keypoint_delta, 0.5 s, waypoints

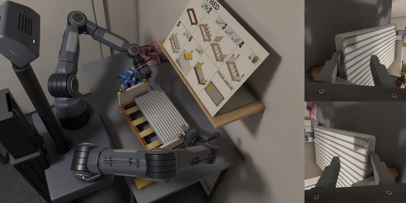R 169 1162 676, -29 58 76, 42 79 -44, 50. L 21 1163 937, 49 57 -65, 16 -80 -58, 49. Base. Camera 2019, 1 81 59, 100 -1 0

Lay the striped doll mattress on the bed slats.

R501503500499499497494493503 L500502501497502500500495494
